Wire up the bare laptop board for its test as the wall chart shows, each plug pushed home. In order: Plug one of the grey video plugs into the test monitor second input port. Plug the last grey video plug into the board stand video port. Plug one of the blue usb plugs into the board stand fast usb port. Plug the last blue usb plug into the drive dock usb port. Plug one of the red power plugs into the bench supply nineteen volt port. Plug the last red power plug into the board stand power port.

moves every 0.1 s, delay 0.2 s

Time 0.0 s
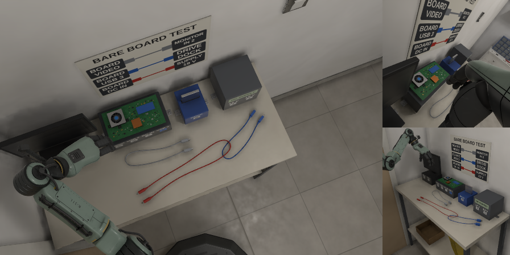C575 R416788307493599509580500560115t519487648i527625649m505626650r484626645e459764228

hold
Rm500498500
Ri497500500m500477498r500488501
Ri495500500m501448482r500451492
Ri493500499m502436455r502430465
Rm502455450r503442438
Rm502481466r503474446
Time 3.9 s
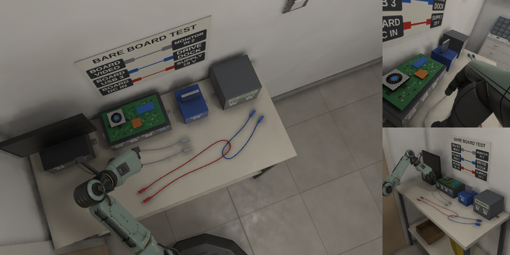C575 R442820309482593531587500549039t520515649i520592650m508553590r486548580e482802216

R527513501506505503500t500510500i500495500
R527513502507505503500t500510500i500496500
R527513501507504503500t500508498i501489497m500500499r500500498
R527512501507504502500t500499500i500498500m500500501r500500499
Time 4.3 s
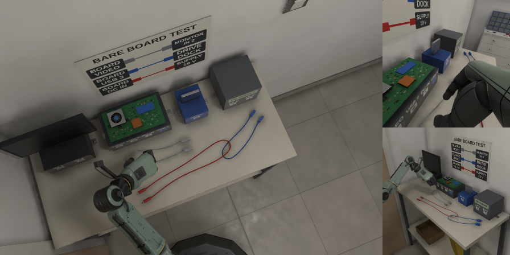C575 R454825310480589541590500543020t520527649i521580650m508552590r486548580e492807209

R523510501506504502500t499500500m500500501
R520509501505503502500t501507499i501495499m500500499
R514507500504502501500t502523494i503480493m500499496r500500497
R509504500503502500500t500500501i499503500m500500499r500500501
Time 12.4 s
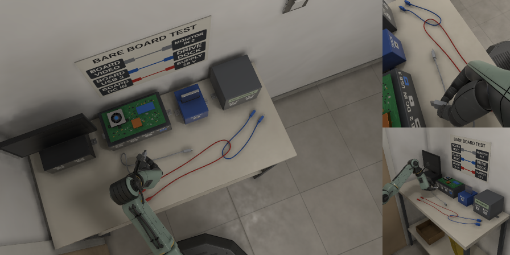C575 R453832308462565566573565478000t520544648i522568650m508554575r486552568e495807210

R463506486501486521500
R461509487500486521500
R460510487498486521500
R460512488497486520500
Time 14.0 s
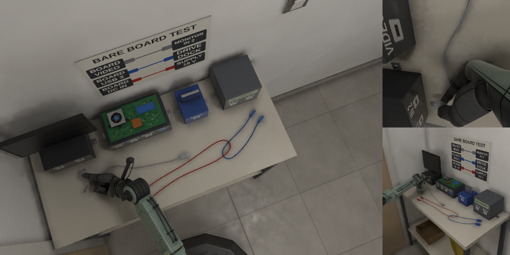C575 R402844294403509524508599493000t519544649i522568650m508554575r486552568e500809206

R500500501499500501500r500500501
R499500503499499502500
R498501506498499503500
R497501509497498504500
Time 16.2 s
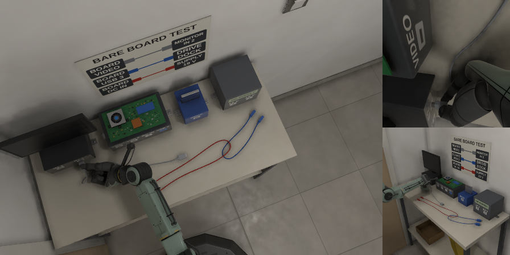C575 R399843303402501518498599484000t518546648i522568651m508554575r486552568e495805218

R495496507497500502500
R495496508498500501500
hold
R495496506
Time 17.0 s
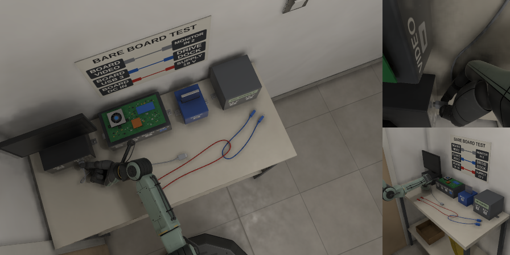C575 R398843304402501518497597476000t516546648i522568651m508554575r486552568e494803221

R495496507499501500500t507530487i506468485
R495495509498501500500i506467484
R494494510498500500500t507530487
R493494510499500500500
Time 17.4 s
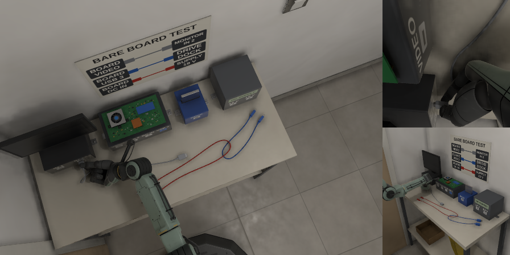C575 R398843304402503518498597474000t516547648i522568651m508554575r486552568e494803222

R493494511500501500500
R494495509
hold
R496495507
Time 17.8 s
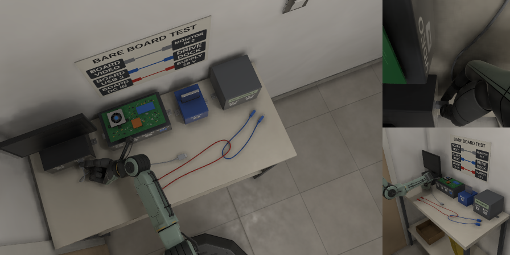C575 R398843306402505518499596471000t515548647i522569651m508554575r486552568e492801224

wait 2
R496495506t507523491i505471488
R497496505t507519493i504475490
R499497503501500501500t506516495i504478492
R500498501500500500500t506514496i503480493
R501499501t505512496i501482493
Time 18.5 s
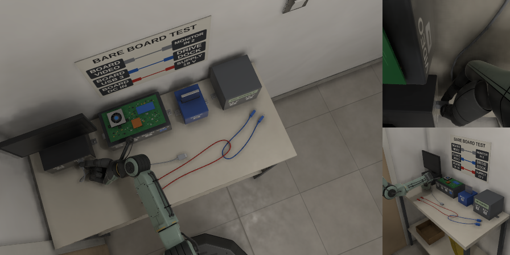C575 R398843306402505518499596471000t515548647i521570651m508554575r486552568e492802224

R501499500t505512496i502483494
R501499500t505511497i502484495
hold
Rt504511497i501485495
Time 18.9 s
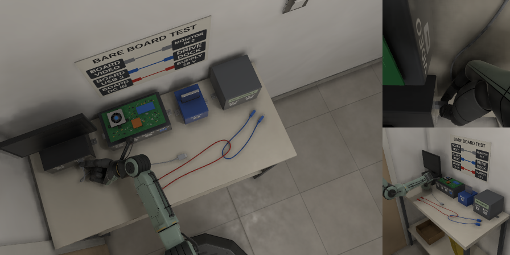C575 R398843305402505518499596471000t516547648i522569651m508554575r486552568e493802224

hold
Rt504511497
Rt504506498i501490497m500500502r500499502
Rt504498499i500499498m500498508r500499506
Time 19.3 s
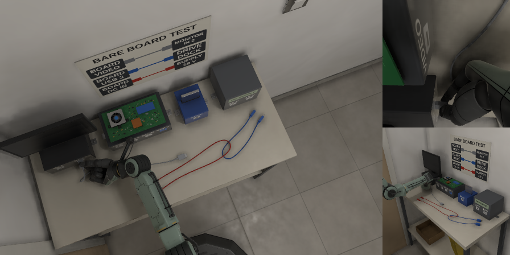C575 R398843305402505518499596471000t516546648i521569651m508554575r486552568e493802224

Rt504492500i500505499m500497510r500496509
Rt503491500i499506499m500499510r500498509
Rt501493501i499505500r500499506
hold
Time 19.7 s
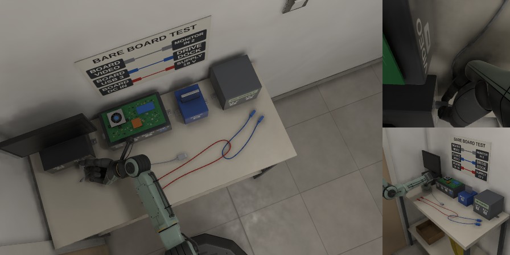C575 R398843305402505518499596471002t519541648i521572650m508552584r487548575e493802224

Ri500501500m500500502
Rt500501500
Rt500501500i500499500
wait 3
R502500500
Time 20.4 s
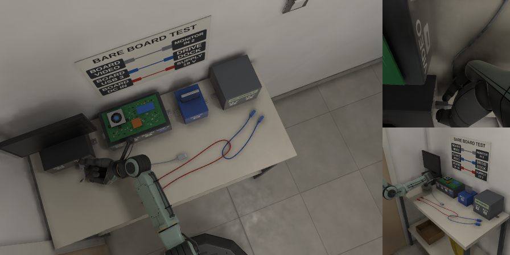C575 R398843305402505518499596471008t520537649i521575650m508552589r487548579e493802224

R505500500
R509500500
R511499501500500499500
R514496501501500498500
R515492500502500496500
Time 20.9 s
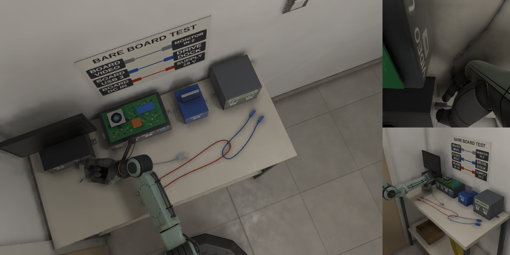C575 R400843305402505518499596471008t520537649i521575650m508552590r487548579e494802223

R513487498503500492500
R511481496504500490500
R510477493504500489500
R509475492504500489500
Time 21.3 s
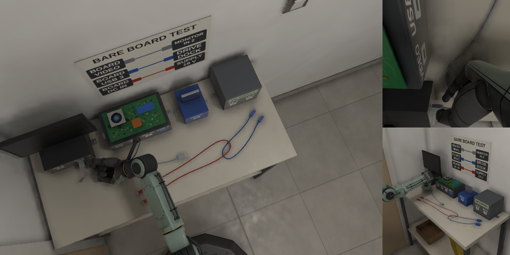C575 R407840305402511518506596474008t520537649i521575650m508552590r487548579e496804221

R507475491503500492500
R505478490502500495500
R503484491
R502489493
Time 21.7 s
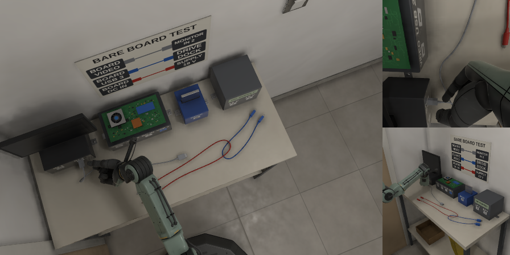C575 R411830302405525520521596480008t520537649i521575650m508552590r487548579e496805218

R501495497
hold
hold
R500499500t500499500i500503500
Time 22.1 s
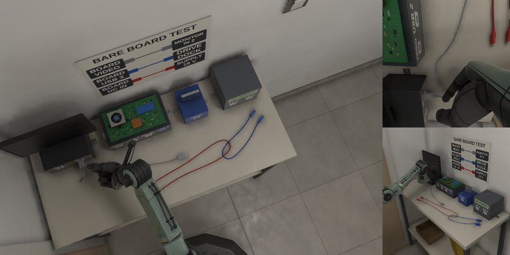C575 R412825299406527520523595480008t520537649i521575650m508552590r487548579e496805217

Rt500488502i499515502
Rt499471502i498532502
Rt500459500i499537500
Rt500464497i500533496
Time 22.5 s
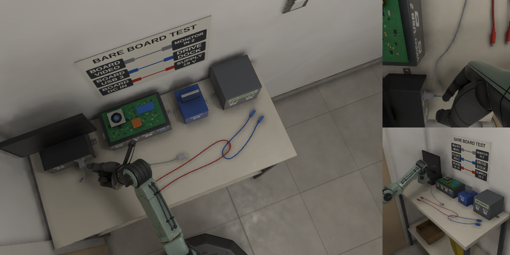C575 R412825299406526520523595480013t519534649i521580651m508552590r487548579e496805217

Rt501477496
hold
hold
hold
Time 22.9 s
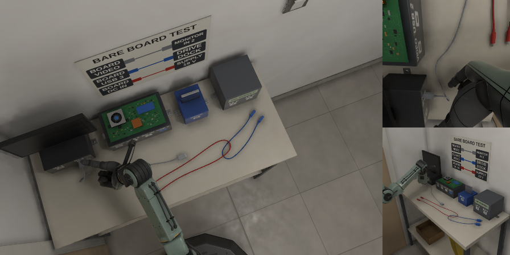C575 R412825299406526520523595480074t519493649i519620650m508552590r487548579e496805217

R500498500
R500491500e500491501
R500483500e500482501
R500479500e500478501
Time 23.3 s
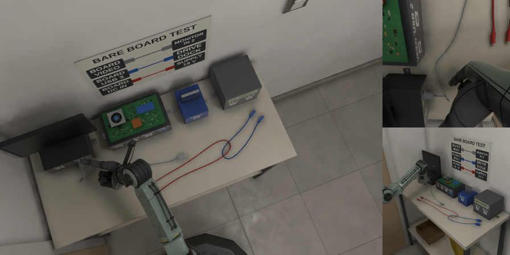C575 R412824299406526520523595480083t520487647i520625648m508552590r487548579e496805217

R500481500e500479500
R500487500e500485500
hold
hold
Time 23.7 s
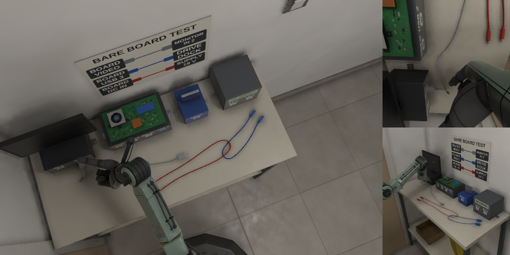C575 R412817299406526520523595480083t520487647i520625648m508552590r487548579e496797217

hold
hold
R504499500501501498500t500501500i500499500
R510499501502503496500t500504501i500496501
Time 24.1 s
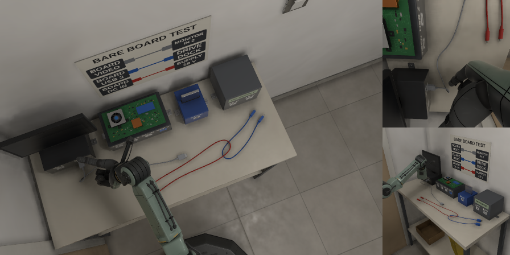C575 R412815299406527520523595480083t520487647i520625648m508552590r487548579e496795217

R517500502503505494500t500507501i500493501
R524500503504507491500t500509501i500491501
R529501504504509488500t500511500i500490500
R532503504504511487500t500511500i500490500
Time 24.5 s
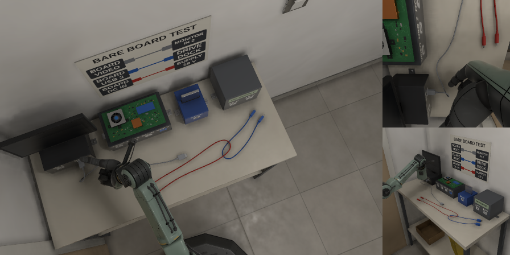C575 R417815300408531524527595482077t520491648i520620649m508552590r487548579e497796215

R533505505504512486500t499511500i500490500
R534507505503512486500t500509499i500490497
R533508505502512485500t500509495i500490492
R531509505501512485500t501511487i501491486
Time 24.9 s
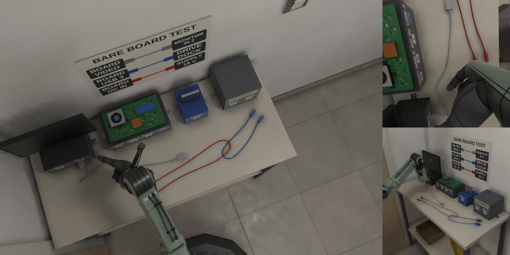C575 R431817303420546540542589482056t520505649i520607650m508552590r487548579e499797211

R530511505500512485500t501511483i502491484
R530513504500512485500i502491489
R528513505499512485500t501506492i501491495
R527514505499512485500t501505497i500497499
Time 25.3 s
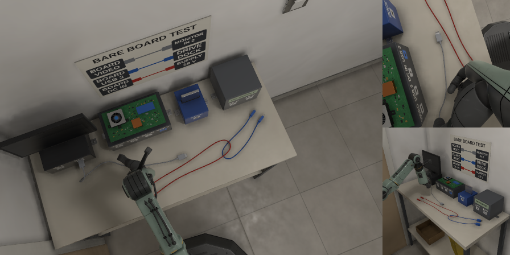C575 R445821305437558552555580477036t521518640i521593638m508552590r487548579e499798210

R526514505498512485500i501496500
R525515505497511484500t500505499i500497500
R524516505496510484500t500501500
R522516505496510484500t500503500
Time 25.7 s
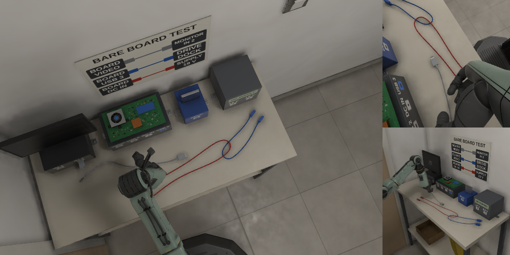C575 R458827307462570560566566465024t522525629i522585630m508552590r487548579e497797211

R521515505495509483500t501500500i500499500
R519514505494508484500t501503499i501496499m500500498r500500498
R517514505493507484500t500502500i500500501m499500500r500500501
R515513505492505484500t500501500i500499500r500500501
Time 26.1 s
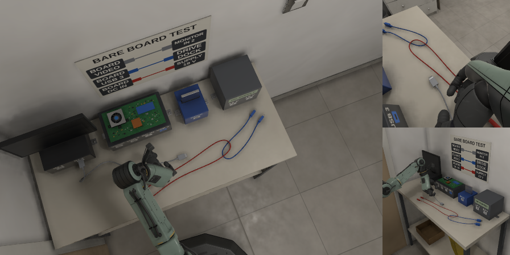C575 R471835310492580559575544450019t522529629i523582630m508552590r487548579e493795217

R512512504491504485500t500501500i500502500m500500501
R511511504491504486500i500501500
R510510504492504487500
R509509503492503488500
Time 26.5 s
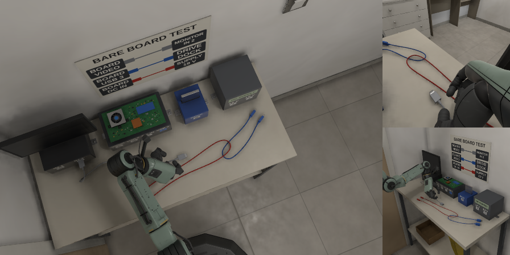C575 R479842312517586549578519440017t522531628i523580630m508552589r487548580e487789226

R506506502494502492500
R504503501497501495500
hold
R500500500499500500500
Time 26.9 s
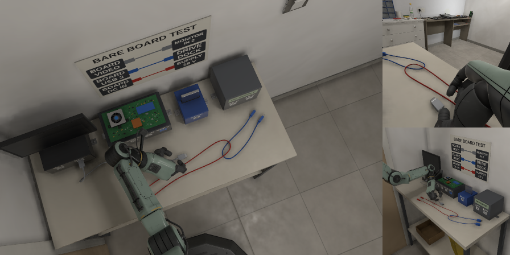C575 R484846313534586538576498435016t523532628i523581631m508552589r487548580e482782236

hold
hold
R503503502499501501500
R506507503497501502500
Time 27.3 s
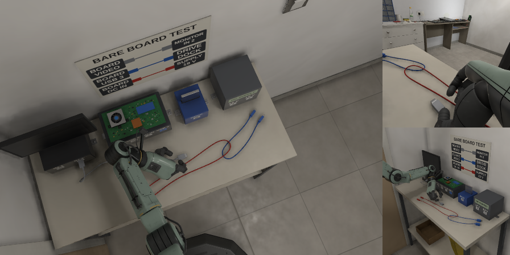C575 R484846313536586536576496435016t523532628i523581631m508552589r487548580e481781237

R509511504496501503500
R510514505496501504500
R507515504497500503500
R504513503
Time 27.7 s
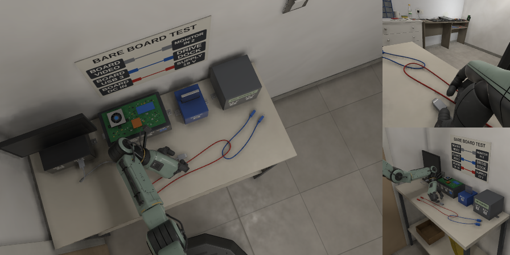C575 R487849314534588533575495434016t523532628i523581631m508552589r487548580e482779240

R502508501
R500504500
hold
hold
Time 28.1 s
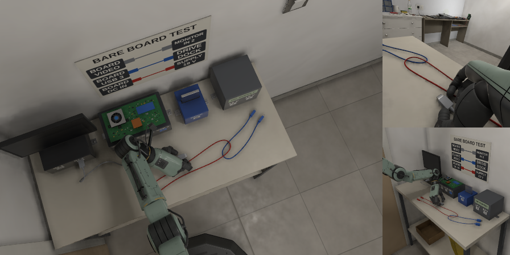C575 R489855315532590530575495434016t523532628i523581631m508552589r487548580e482777244

hold
Rt500503501i500496500
Rt500504501i501495500
Rt500504500i501495500
Rt500503500i501495500
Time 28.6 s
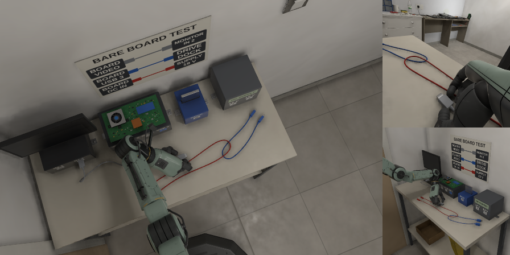C575 R489855315532590530575495434015t523532628i523580631m508552589r487548580e482777244

Ri500495500
Rt500499499i500499499
Rt500502498i500496497m500500497r500500497
Rt500506497i501494496m500500496r500500496
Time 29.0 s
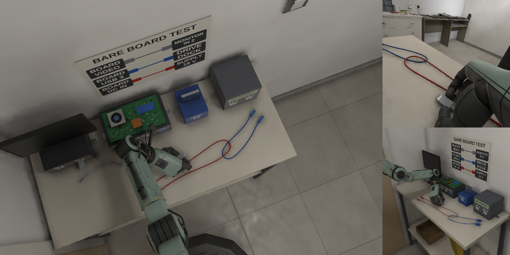C575 R489855315532590530575495434009t523536629i524575631m508552589r487548580e482777244

Rt501507497i501494497
Rt501508497i501493498m500500496r500500497
Rt501507498m500500496r500500497
Rt501507498i501493498m500500496r500500497
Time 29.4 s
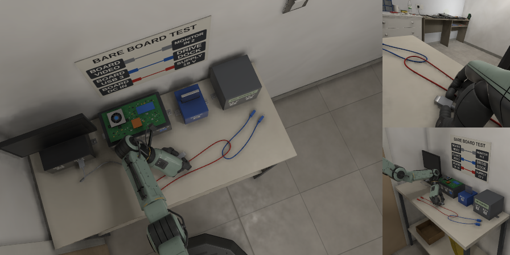C575 R489855315532590530575495434006t522537627i524572629m508552586r487548576e482777244

Rt501508497i501492497m500500496r500501497
R500499500t501511495i502489495m500500496r500501497
R500497500t501512495m500500496r500501497
R499493500t501513495i502488495m500501497r500501497
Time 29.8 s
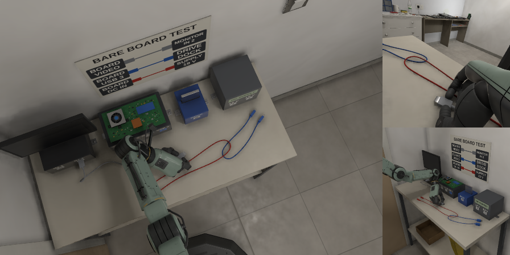C575 R489855315532590530575495434006t522537628i524572630m508552581r487549573e482777244

R497489499500498500500t502514494
R492487498500495500500m500501499r500501498
R486486497500492500500
R480486497500489500500
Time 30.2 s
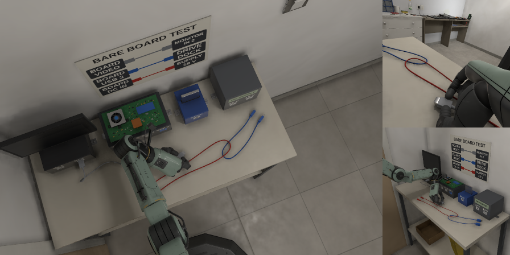C575 R488853315532590530576495435006t522538629i524572631m508553577r486550569e482779242

R475489496500485499500
R473491495500483499500
R472492495500483500500
R471493496500483500500
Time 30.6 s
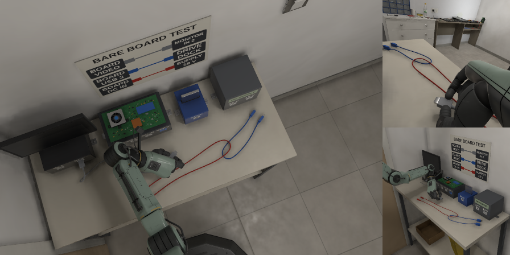C575 R480846314526590535586495449006t522538629i524572631m508554576r486551568e481783234

R472495496500483499500
R472496496500483499500
R472497495500483500500
R471498496501483500500
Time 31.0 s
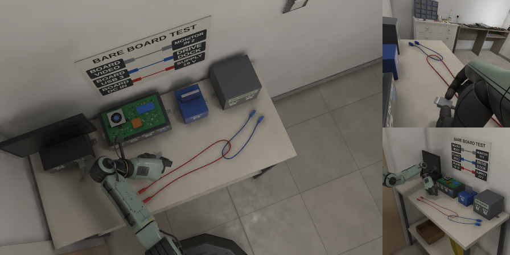C575 R466843312516590541596495474006t522538629i524572631m508554576r486551568e480787226

R472499496501483500500
R472500496500483500500
R472502496500483500500
R472503497500483500500
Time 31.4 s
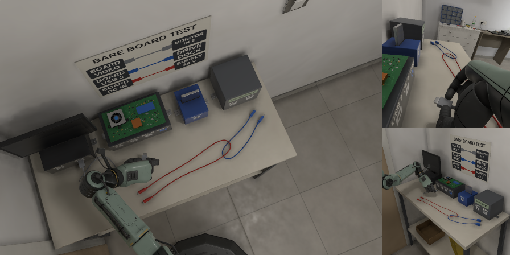C575 R453842310506590544600494500006t522538629i524572631m508554576r486551568e479789219

R474503499500484500500
R479504501500488501500
R485504502500491501500
R490503504501494500500
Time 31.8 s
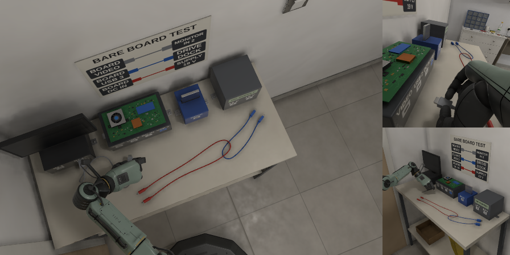C575 R442843309496590544597493522006t522538629i524572631m508554576r486551568e478791215

R495502504
R498500503
R499500502500500501500
R500500501
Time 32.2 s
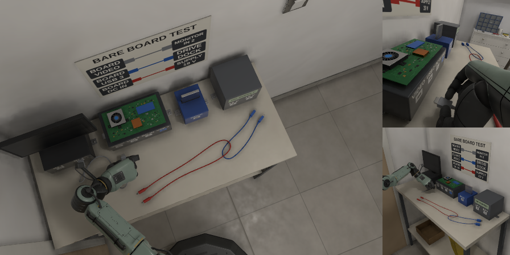C575 R435845310491590543594493533006t522538629i524572631m508554576r486551568e478791215

hold
hold
R499499501500499500500
R499499504
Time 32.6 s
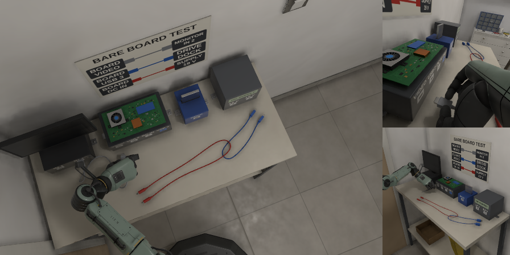C575 R435845311491590543594494533006t522538629i524572631m508554576r486551568e477790215

R498500507500497499500
R497500509500496499500
R496499511500496500500
R496499511500496500500
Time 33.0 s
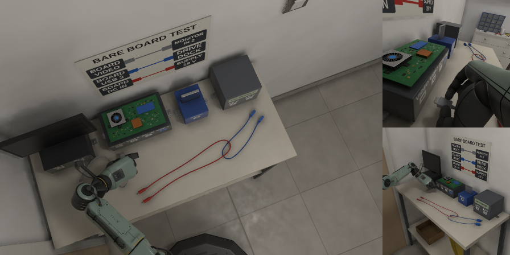C575 R435844312490590543593493536006t522538629i524572631m508554576r486551568e477790216

R497500509
R498500507500499500500
R498499506
R498500505
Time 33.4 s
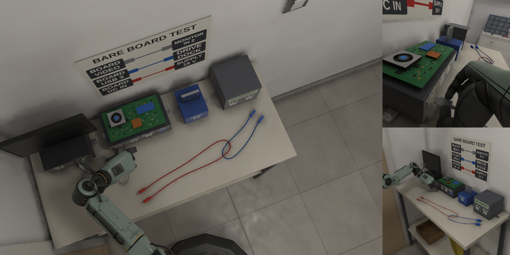C575 R433844317488590542591493541006t522538629i524572631m508554576r486551568e476789218

R498500503t504513494i503487493r500501500
R499499503
hold
hold
